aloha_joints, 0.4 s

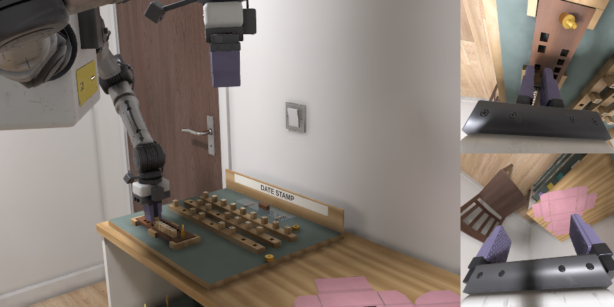R joints 139 75 -120 126 -70 98 -131, 365 -367 1400, 0 0 -100, 0 100 0, 94. L joints 2 71 -69 121 27 -55 10, 168 357 908, 0 0 -100, 83 55 0, 13. Torso joints 661. Base. Camera 332 -1241 1513, 4 96 -26, 100 -5 -4
[0.028, 1.246, -1.200, 2.118, 0.471, -0.953, 0.174, 0.14, 2.427, 1.315, -2.097, 2.201, -1.229, 1.703, -2.288, 1.00, 0.661, 0.000, 0.000, 0.000]

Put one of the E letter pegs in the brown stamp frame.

[0.054, 1.227, -1.237, 2.082, 0.462, -0.934, 0.179, 0.00, 2.428, 1.314, -2.097, 2.200, -1.228, 1.704, -2.289, 1.00, 0.661, 0.000, 0.000, 0.000]
